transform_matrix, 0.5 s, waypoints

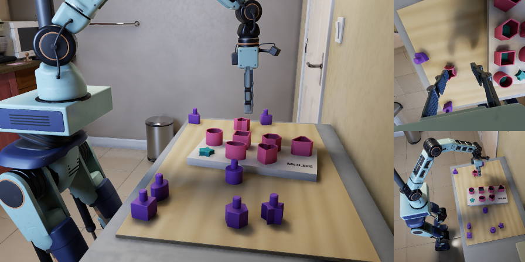R 545 214 976, 5 1 -100, 2 -100 -1, 68. Base. Camera 592 -857 1251, -19 93 -33, 98 20 -1
matrix: 0.999 0.017 0.048 0.545 0.017 -1.000 0.008 0.214 0.048 -0.007 -0.999 0.976; gripper: 0.068
base: 0.000 0.000 0.000

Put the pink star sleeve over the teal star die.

matrix: 0.998 0.064 -0.006 0.522 0.064 -0.998 0.008 0.266 -0.006 -0.008 -1.000 0.943
